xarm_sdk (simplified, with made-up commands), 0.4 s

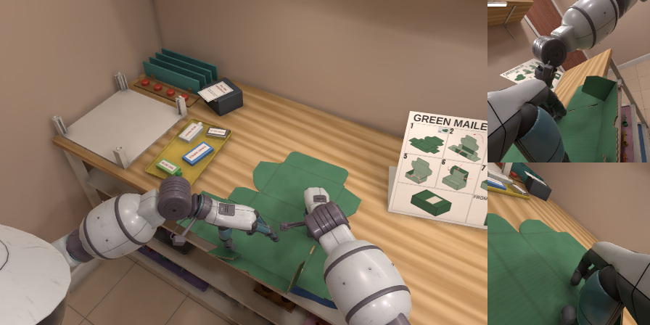R 824 -71 805, 17 8 -98, 88 44 19, 24, tips 24 27 131, 25 88 135, 8 54 93. L 637 12 858, 19 -28 -94, -51 79 -34, 72, tips 21 7 152, 22 -118 154, 8 -54 93. Base. Camera 156 -316 1770, 56 40 -72, 55 -84 -4
right.set_servo_cartesian([823.6, -71.1, 805.3, 169.2, 0.2, 116.3])
right.set_gripper_position(169)
right.move_thumb(24.0, 27.3, 131.2)
right.move_index(25.0, 88.2, 134.8)
right.move_middle(8.4, 54.5, 93.0)
left.set_servo_cartesian([637.0, 12.2, 858.5, -159.9, 0.4, -146.8])
left.set_gripper_position(516)
left.move_thumb(20.9, 6.6, 152.2)
left.move_index(21.5, -118.1, 154.3)
left.move_middle(8.4, -54.0, 93.0)
base.move(0.0, 0.0, 0.0)

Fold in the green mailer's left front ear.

right.set_servo_cartesian([823.4, -71.6, 796.5, 168.3, 0.2, 116.1])
right.set_gripper_position(183)
right.move_thumb(26.0, 25.4, 132.7)
right.move_index(24.8, 88.3, 134.9)
right.move_middle(8.4, 54.4, 92.3)
left.set_servo_cartesian([667.4, 58.5, 895.3, -149.6, 0.1, -136.3])
left.set_gripper_position(448)
left.move_thumb(22.0, -1.4, 153.3)
left.move_index(21.6, -113.4, 154.8)
left.move_middle(8.4, -54.2, 93.2)
